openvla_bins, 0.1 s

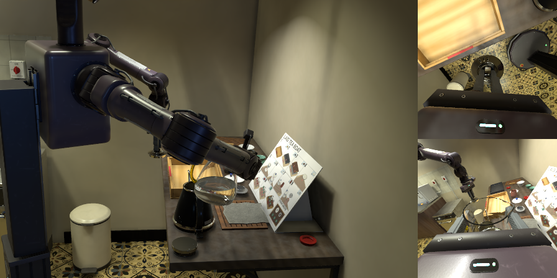R 52 48 1345, -28 -14 95, 93 18 31, 84. L -222 36 1748, -6 95 31, -34 27 -90, 13. Base. Camera 1640, 6 -95 -31

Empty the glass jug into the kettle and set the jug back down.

115 125 132 126 122 138 171 128 128 128 128 128 128 0 128 128 128
